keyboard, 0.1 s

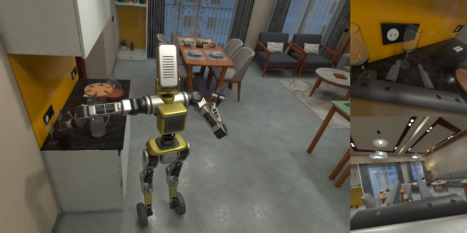R 486 862 1721, 45 -40 80, 87 0 -50, 42. L -736 1079 1402, -74 40 54, 58 -2 81, 42. Base. Camera 1211, 5 57 82, 100 -9 0

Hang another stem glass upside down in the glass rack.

L> a9 f12 w8 q2 j1
